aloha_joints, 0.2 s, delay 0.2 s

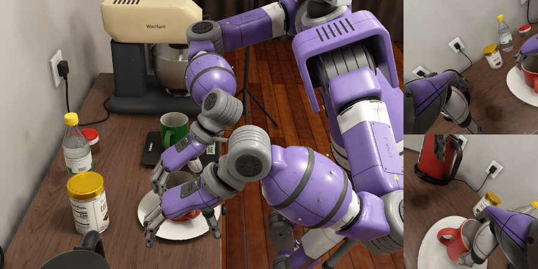R joints 104 -12 -99 92 -138 82 -91, 403 232 82, 0 0 -100, 94 35 0, 70, tips 15 6 124, 22 91 126, 5 92 125, -12 86 122. L joints 3 55 47 123 66 -85 5, 377 447 166, 0 0 -100, -100 -1 0, 96, tips 15 12 123, 21 -105 124, 4 -106 125, -13 -107 122. Torso joints 434. Camera 328 1017 763, 3 -83 -55, -100 -4 1
[0.049, 0.955, 0.812, 2.139, 1.150, -1.475, 0.094, 1.00, 0.015, 0.012, 0.123, 0.021, -0.105, 0.124, 0.004, -0.106, 0.125, -0.013, -0.107, 0.122, 1.822, -0.202, -1.726, 1.607, -2.416, 1.431, -1.582, 0.73, 0.015, 0.006, 0.124, 0.022, 0.091, 0.126, 0.005, 0.092, 0.125, -0.012, 0.086, 0.122, 0.434]

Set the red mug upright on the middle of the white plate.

[0.048, 0.954, 0.811, 2.139, 1.148, -1.474, 0.093, 1.00, 0.015, 0.013, 0.123, 0.021, -0.105, 0.124, 0.004, -0.105, 0.125, -0.013, -0.107, 0.122, 1.776, -0.196, -1.706, 1.604, -2.457, 1.449, -1.606, 0.76, 0.015, 0.005, 0.124, 0.021, 0.093, 0.126, 0.005, 0.094, 0.125, -0.012, 0.089, 0.122, 0.434]
